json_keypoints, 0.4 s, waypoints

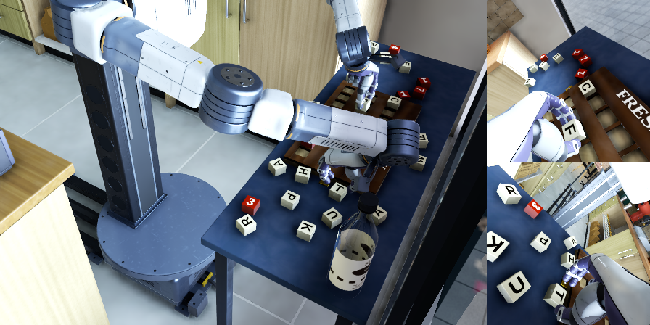R 579 -42 804, 2 21 -98, -99 12 0, 38, tips 15 20 124, 24 73 125, 6 73 125, -10 40 66, -21 39 60. L 518 259 815, 9 -8 -99, 1 -100 8, 26, tips 14 -26 124, 24 -67 125, 6 -67 125, -11 -43 56, -22 -42 51. Base. Camera 767 -810 1588, -35 63 -69, 86 51 3
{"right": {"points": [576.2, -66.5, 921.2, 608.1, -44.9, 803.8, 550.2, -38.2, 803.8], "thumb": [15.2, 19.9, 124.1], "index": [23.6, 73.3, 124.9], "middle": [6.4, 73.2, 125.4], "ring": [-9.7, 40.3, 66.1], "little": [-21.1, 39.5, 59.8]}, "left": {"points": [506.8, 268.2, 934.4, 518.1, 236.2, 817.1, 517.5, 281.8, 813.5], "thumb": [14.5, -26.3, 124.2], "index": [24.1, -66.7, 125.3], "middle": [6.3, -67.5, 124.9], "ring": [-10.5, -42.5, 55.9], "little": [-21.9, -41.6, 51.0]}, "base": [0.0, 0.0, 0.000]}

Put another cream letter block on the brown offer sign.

{"right": {"points": [576.0, -66.7, 921.2, 608.0, -45.0, 803.8, 549.8, -38.3, 803.8], "thumb": [15.4, 20.4, 124.1], "index": [23.6, 73.4, 124.9], "middle": [6.3, 73.2, 125.3], "ring": [-9.8, 40.0, 65.5], "little": [-21.3, 39.5, 59.6]}, "left": {"points": [507.1, 264.6, 924.1, 517.8, 244.4, 805.3, 516.4, 274.6, 803.9], "thumb": [15.8, -40.3, 120.5], "index": [23.2, -59.8, 123.4], "middle": [6.0, -61.6, 123.0], "ring": [-10.6, -42.4, 55.8], "little": [-21.1, -40.8, 51.7]}, "base": [-0.1, 0.0, 0.000]}
